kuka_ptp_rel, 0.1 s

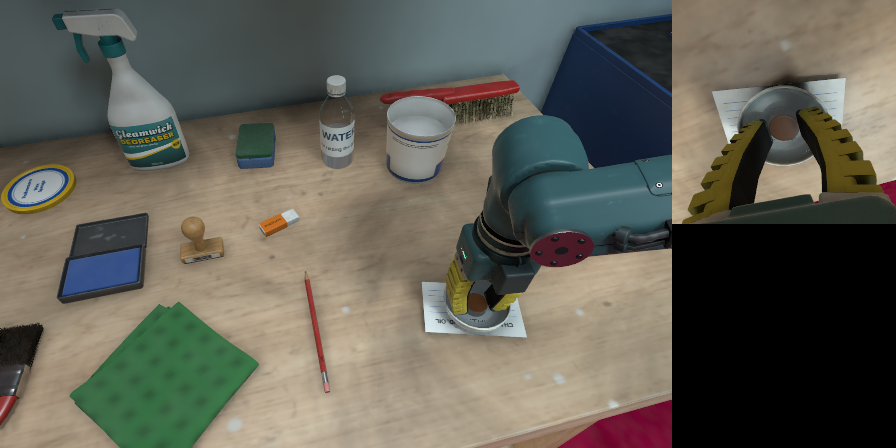R joints -70 -25 3 94 0 -71 78, 115 137 25, 0 0 -100, -14 -99 0, 29. Torso joints 608. Camera -119 372 507, 64 -14 -76, -23 -97 -2

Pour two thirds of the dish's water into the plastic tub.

PTP_REL {A1 0.01, A2 -0.25, A3 0.18, A4 0.41, A5 0.00, A6 -0.34, A7 -0.01}
GRIP(40.2)
